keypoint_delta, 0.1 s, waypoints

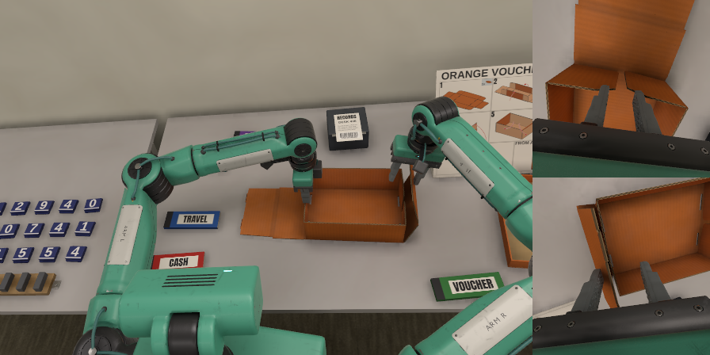R 218 907 725, -20 98 3, -97 -21 13, 50. L -25 977 758, 0 100 0, 10 0 99, 32. Base. Camera 1070, -10 76 64, 99 14 0

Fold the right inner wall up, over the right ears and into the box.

R446526508506501499497500500 L499512501502500504501500495 B500500500
